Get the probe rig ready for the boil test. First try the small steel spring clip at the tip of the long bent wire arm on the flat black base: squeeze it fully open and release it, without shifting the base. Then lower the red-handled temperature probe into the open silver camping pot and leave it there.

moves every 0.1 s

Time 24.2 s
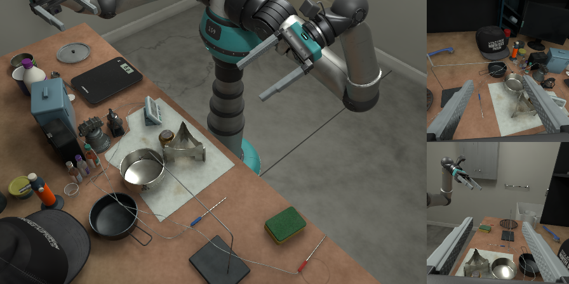C551 R427612436575507435435502424080e418649516 L524618390421550465452483586080e600650415

L500500500500500500497
L497502499500500499500
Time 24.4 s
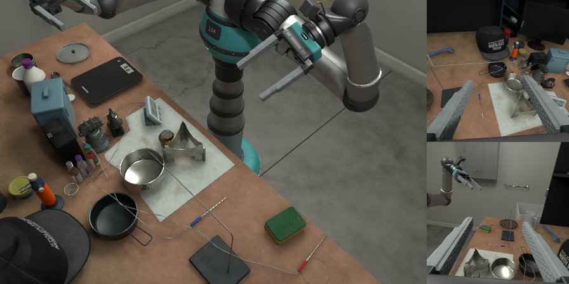C551 R427612436575507435435502424080e418649516 L524618390421550465452483586080e600650415

L493505498501500498490
L486511496502500495500
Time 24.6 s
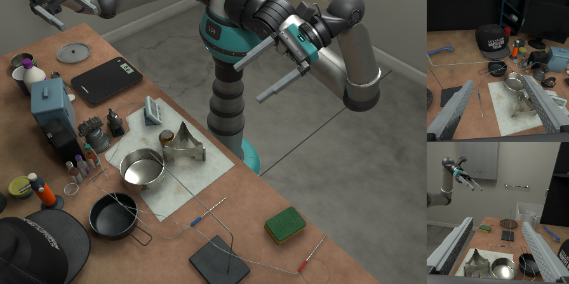C551 R427612436575507435435502424080e418649516 L522619390422552466451484586077e600649415

L478516493503501493480
L471521492504501491500
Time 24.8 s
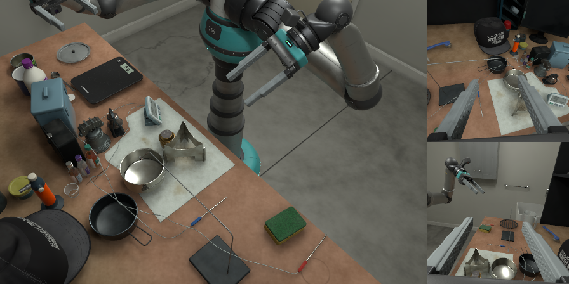C551 R427612436575507435435502424080e418649516 L516624388425558468451484586060e600646413

L466525492505500489487
L464528493504499489500
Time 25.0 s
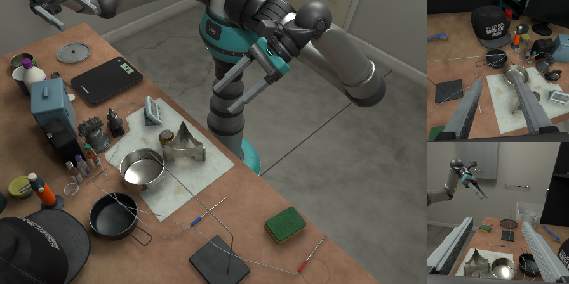C551 R427612436575507435434502424080e418649516 L509629386430565470450485585050e599640410

L463530494503498489490
L464531497502498489500
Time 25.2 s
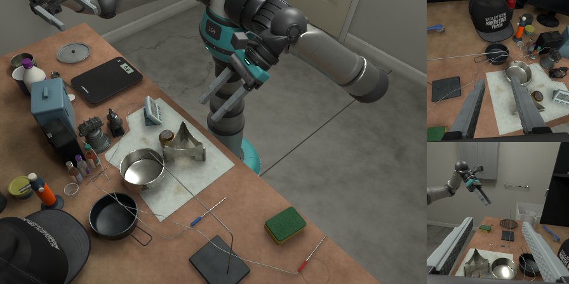C551 R427612436575507435434502424080e418649516 L501636385437572471448488584041e596632407

L465531499501497490491
L466532501499497491500
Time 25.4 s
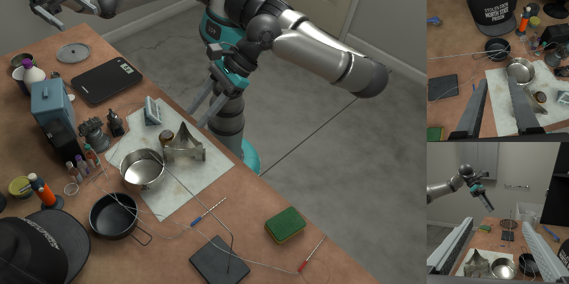C551 R427612436575507435434502424080e418649516 L493643385443577470445491583033e592625402

L467533504498496491496
L468533505498496492500e461468483
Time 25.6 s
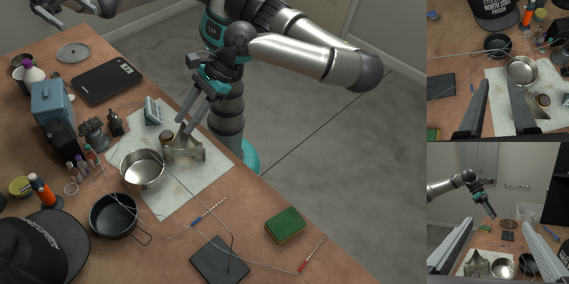C551 R427612436575507435434502424080e418649516 L486651386450580468442497582029e585617399

L467532505497496493500e454471484
L467532506496495493500e448471486
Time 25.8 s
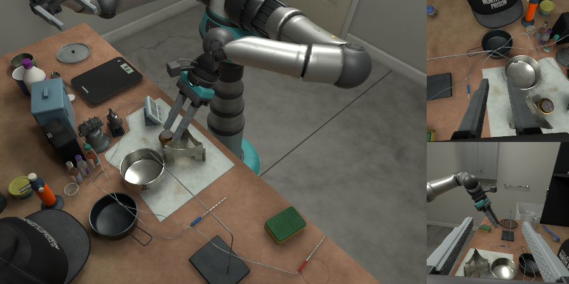C551 R428612436575507435434502424080e418649516 L479658388455582464440502580029e575610395

L467533507496495493500e442469491
L470530506496495494500e441471498
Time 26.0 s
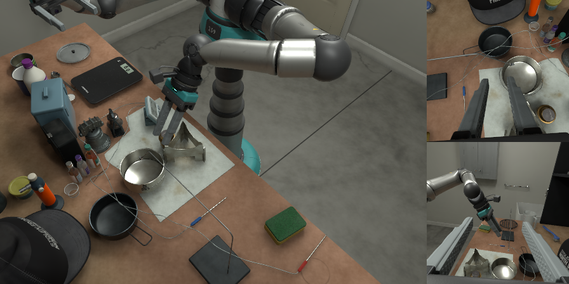C551 R427612436575507435434502424080e418649516 L472665389461583461437507577029e562604393

L474526505496496496500e447478502
L481520504496497497500e458488503
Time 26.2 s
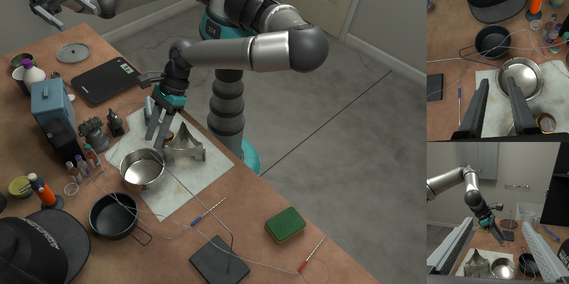C551 R427612436575507435434502424080e418649516 L467671390465583457435512575029e550598393

L487513503497498498500
L493507502499499499500
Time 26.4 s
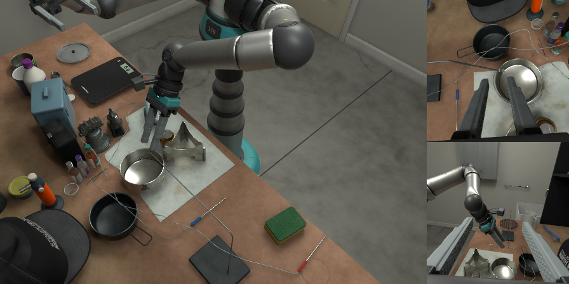C551 R427612436575507435434502424080e418649516 L464673391467583455434514574029e543597394

hold
L500500500
hold
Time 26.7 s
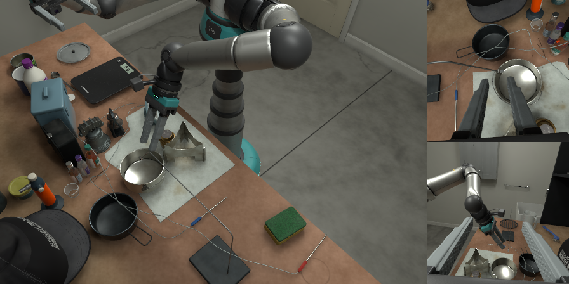C551 R427612436575507435434502424080e418649516 L464674391467583455434514574029e542597394

hold
L499501499
L498504499
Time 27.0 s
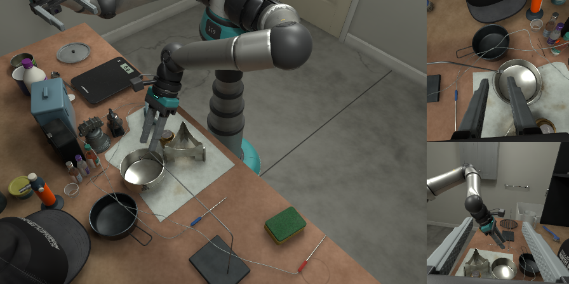C551 R427612436575507435435502424080e418649516 L464674391467583455434514574029e542598394

L497508498
L495512496500501500500
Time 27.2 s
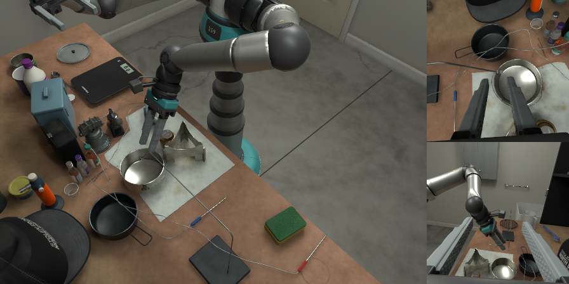C551 R427612436575507435435502424080e418649516 L463675390467583455434514574029e541598393

L494513495
L494513495
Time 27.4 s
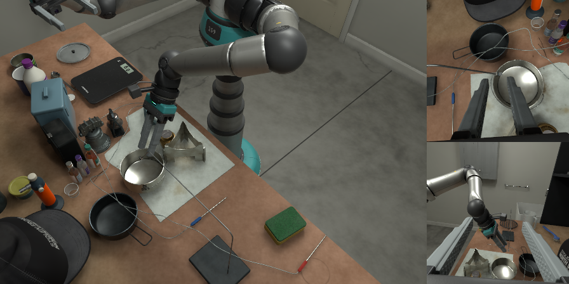C551 R427612436575507435435502424080e418649516 L462678389466583456435514575029e539600393

L495511495
L496510496
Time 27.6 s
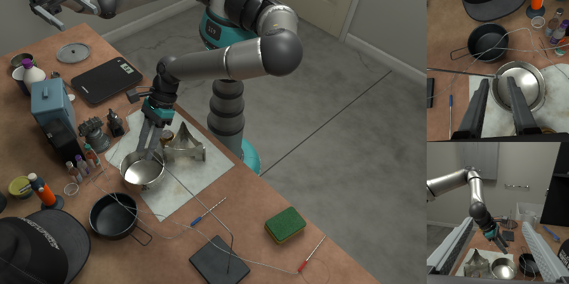C551 R427612436575507435435502424080e418649516 L461681388466583456435514575029e538601393

L497507496
L498505497
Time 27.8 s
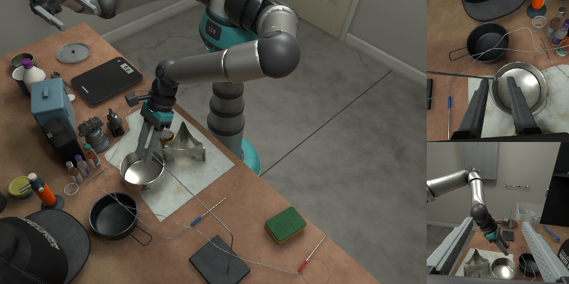C551 R427612436575507435435502424080e418649516 L460683387466583456435514575029e537602392

hold
L500501500
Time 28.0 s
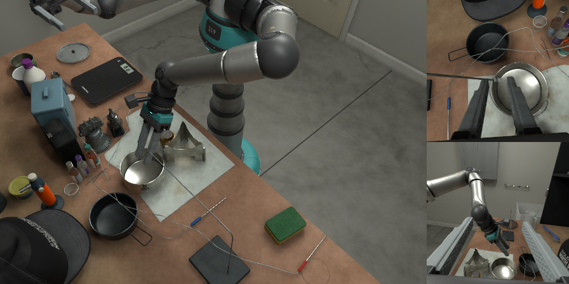C551 R427612436575507435435502424080e418649516 L460683387466583456435513575029e537602392

L500500500500500500471
hold
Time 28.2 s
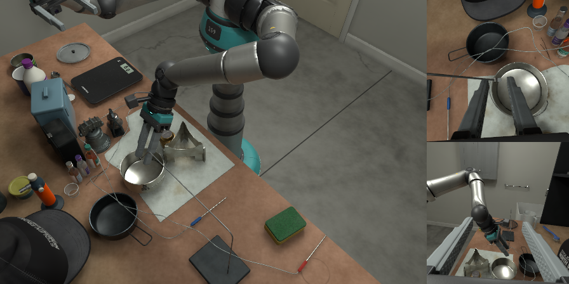C551 R427612436575507435435502424080e418649516 L460683387466583456435513575028e536602392

hold
L500500500
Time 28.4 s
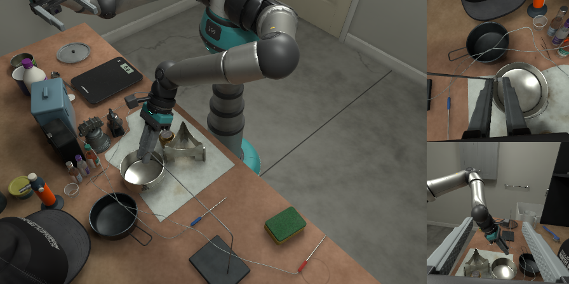C551 R427612436575507435435502424080e418649516 L460683387466583456435513575013e536602392

hold
hold
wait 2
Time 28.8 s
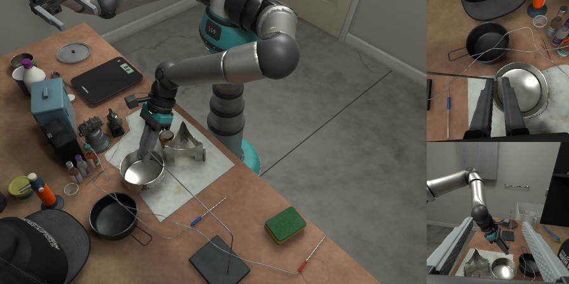C551 R427612436575507435435502424080e418649516 L460683387466583456435513575012e536602392

L500500500504500504500
L499500501509500508500e520503496
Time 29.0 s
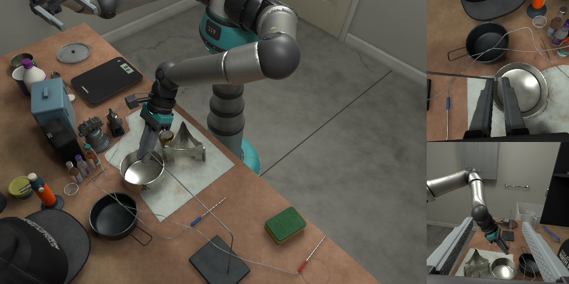C551 R427612436575507435435502424080e418649516 L460683387464583458435510575012e538603392

L499500501512500511500e524499498
L499500501514500512500e524497500
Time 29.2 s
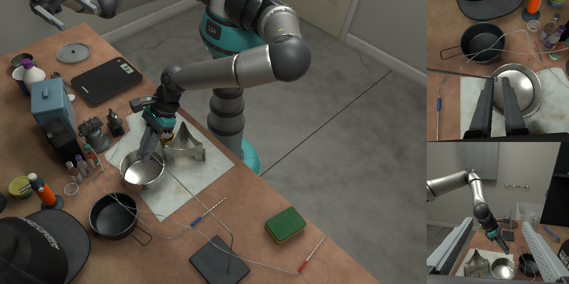C551 R428612436575507435435502424080e418649516 L459683387457584465434498575012e543603391

L499500501514500512500e523496501
L500501501514500512500
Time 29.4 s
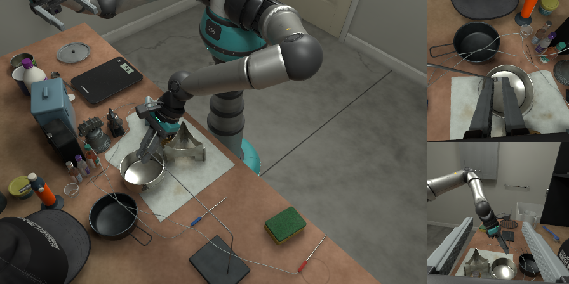C551 R427612436575507435435502424080e418649516 L459683388449582475435483574012e549602392

L500501501513500511500e519504500
L500501500512500509500
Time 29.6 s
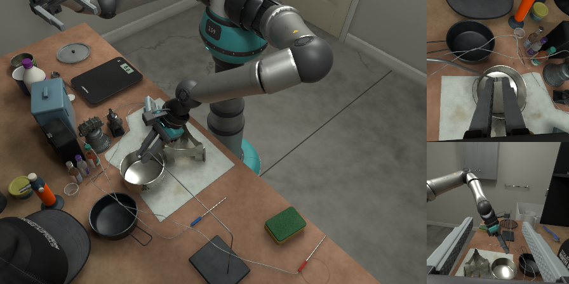C551 R427612436575507435435502424080e418649516 L459683388442580483438470572012e554603391

L500501500508500506500e509502500
L500501499505500504500
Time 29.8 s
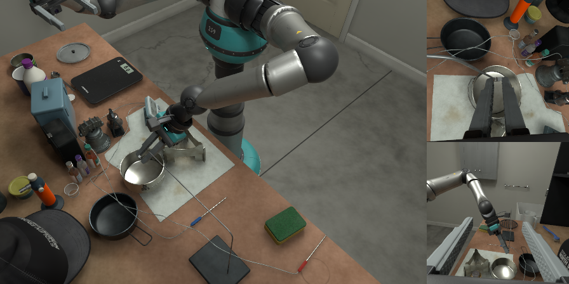C551 R427612436575507435435502424080e418649516 L459683388438577489440462570012e556604391

hold
hold
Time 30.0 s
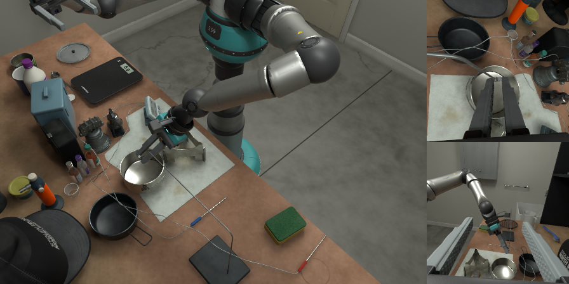C551 R427612436575507435435502424080e418649516 L459683388436577490440459569012e557604391

L501501499500499500515
hold
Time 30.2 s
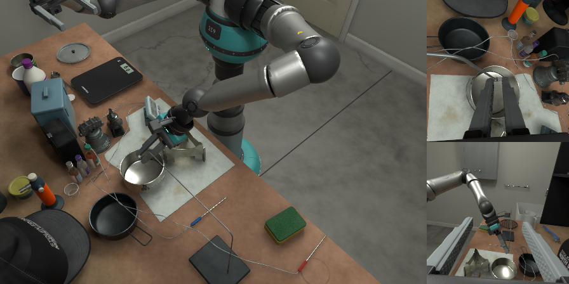C551 R427612436575507435435502424080e418649516 L459683388437577490440459569017e557604391

hold
hold
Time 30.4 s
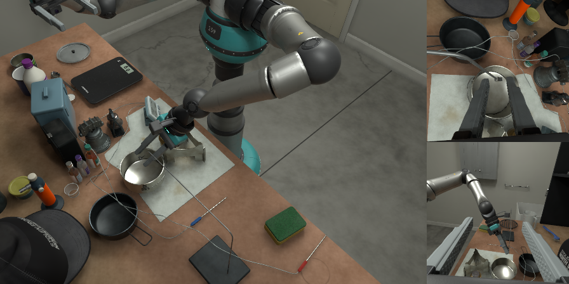C551 R427612436575507435435502424080e418649516 L459683388436577490440459569027e557605391

L500499500
L504495501
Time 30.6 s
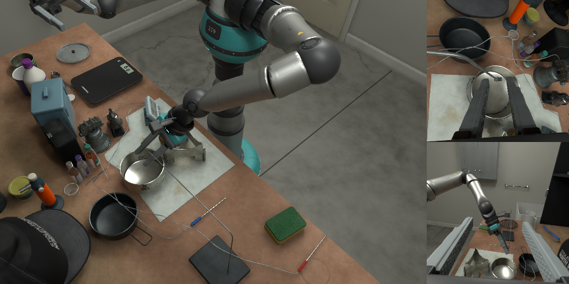C551 R427612436575507435435502424080e418649516 L459683388436577490440459569027e557605391

L509491501
L515487500
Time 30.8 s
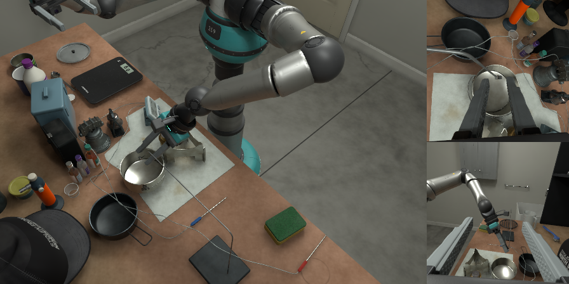C551 R427612436575507435435502424080e418649516 L461681388437577490440459569027e559604392

L521486497500500499500
L530493490499500498500
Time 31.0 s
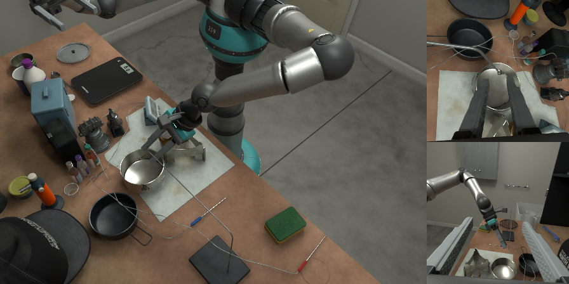C551 R427612436576507435435502424080e418649516 L465677387437577489439460569027e565604393

L536501484498500497500
L541508478498500496500
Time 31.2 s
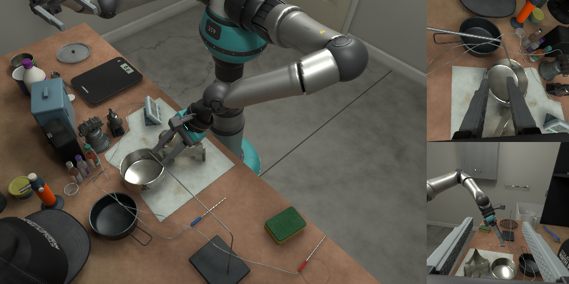C551 R427612436576507435435502424080e418649516 L473677384438578488439462569027e574607395

L544512474498499495500
L545514472497499495500
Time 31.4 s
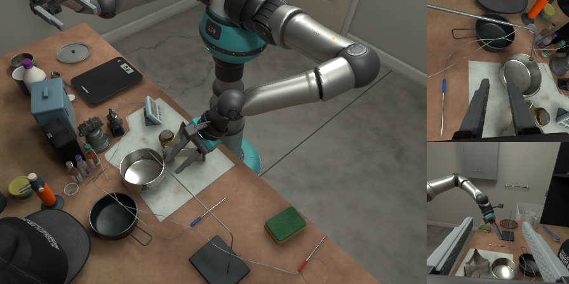C551 R427612436576507435435502424080e418649516 L483680378441580486437465569027e583614398

L543515472497500495500
L543516472498500495500e523571520
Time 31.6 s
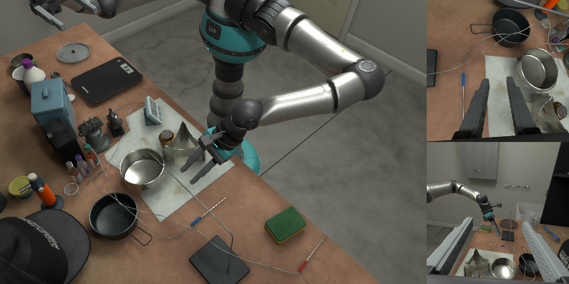C551 R427612436576507435435502424080e418649516 L492682372443581484436469570027e590629402

L544516471497499494500e515557521
L547516470497498494500e512537520
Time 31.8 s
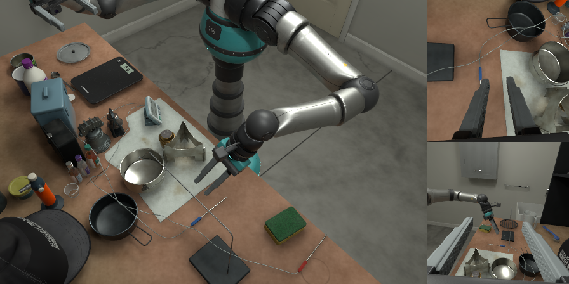C551 R427612436576507435435502424080e418649516 L502686366446583483435472571027e594642406

L547515469497498494500
L546516470497498494500
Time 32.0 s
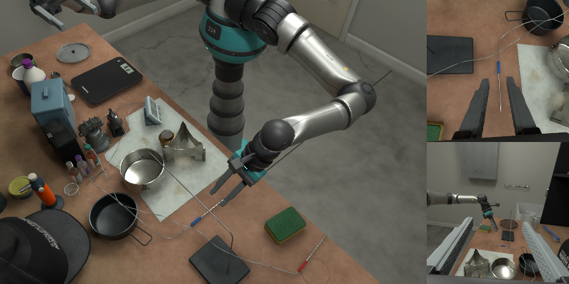C551 R427612436576507435435502424080e418649516 L511689359449584481433476570027e596648410

L546515470496498494500
L546516470497498494500
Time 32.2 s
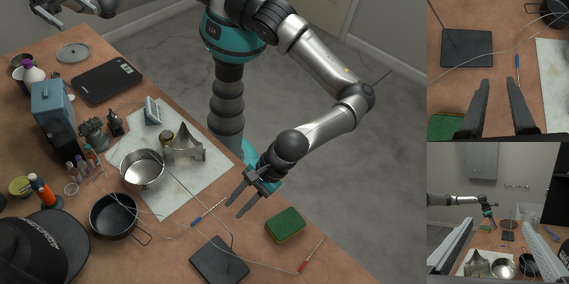C551 R427612436575507435435502424080e418649516 L521692353453586478432480570027e597651413

L545517471497498494500
L545518472497498494500
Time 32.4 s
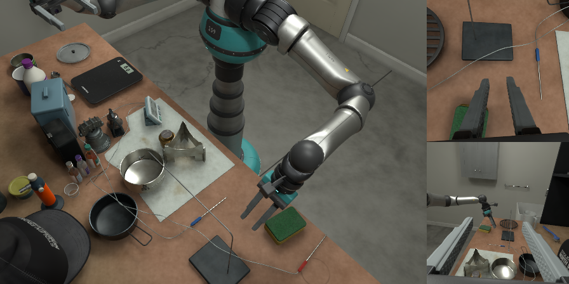C551 R427612436575507435435502424080e418649516 L531696346457587476430485570027e598652414

L545518473497499494497
L545519475497499494500
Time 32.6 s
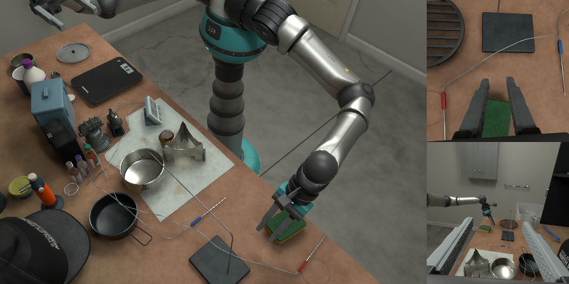C551 R427612436575507435435502424080e418649516 L541700340460588474429489570025e598652415

L544520476496499494500
L542520478497499494500
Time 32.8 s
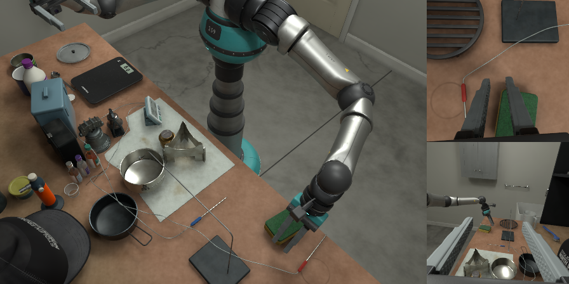C551 R427612436575507435434502424080e418649516 L551704335464589471428494569024e598652415

L537517481497499495500
L527512485497499497500
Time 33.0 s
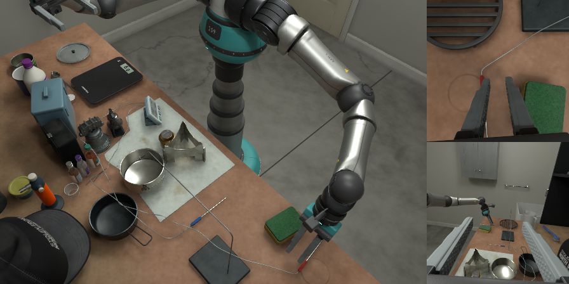C551 R427612436575507435434502424080e418649516 L559708331468590469428498569024e598652414

L517509491499499498500
L507503495
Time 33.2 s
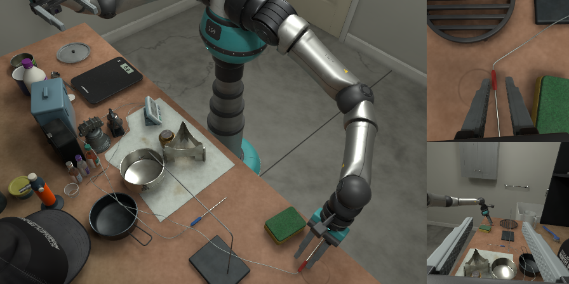C551 R427612436575507435434502424080e418649516 L563710329469590468427499569024e597652413

hold
L500500500
hold
